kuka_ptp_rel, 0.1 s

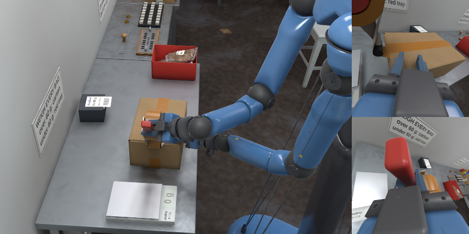R joints -45 24 81 -61 -83 25, 604 39 1122, 78 -44 -43, -8 -76 64, 26. L joints -44 0 75 -87 -15 92, 510 -124 961, 85 -47 -25, -49 -87 1, 36. Torso joints 829. Base. Camera 501 1152 2112, 0 -77 -64, -100 -2 2

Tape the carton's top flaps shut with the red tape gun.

R: PTP_REL {A1 -0.88, A2 1.88, A3 -6.06, A4 -2.45, A5 0.16, A6 1.65}
R: GRIP(0.0)
L: PTP_REL {A1 0.10, A2 -0.01, A3 -0.03, A4 -0.10, A5 0.11, A6 0.11}
